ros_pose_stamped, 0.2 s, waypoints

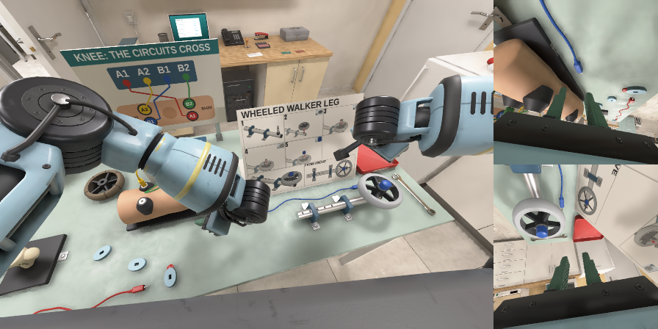R 508 -405 202, 30 -63 -72, 91 40 2, 26. L 413 100 74, 24 64 -73, -95 32 -3, 35. Base. Head -5 50. Camera 187 -7 557, 64 -5 -77, -8 -100 0
right_pose: {position: {x: 0.5076, y: -0.4054, z: 0.2015}, orientation: {x: 0.509, y: 0.774, z: -0.198, w: 0.321}}
right_gripper: {position: 0.0258}
left_pose: {position: {x: 0.4133, y: 0.0995, z: 0.0742}, orientation: {x: -0.547, y: 0.752, z: 0.201, w: 0.307}}
left_gripper: {position: 0.0348}
base: {forward: 0.0000, left: 0.0000, turn_left: 0.000}
head: {pan: -0.085, tilt: 0.871}

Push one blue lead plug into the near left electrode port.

right_pose: {position: {x: 0.5011, y: -0.4208, z: 0.1794}, orientation: {x: 0.498, y: 0.776, z: -0.205, w: 0.328}}
left_pose: {position: {x: 0.4167, y: 0.0939, z: 0.0579}, orientation: {x: -0.530, y: 0.755, z: 0.215, w: 0.320}}
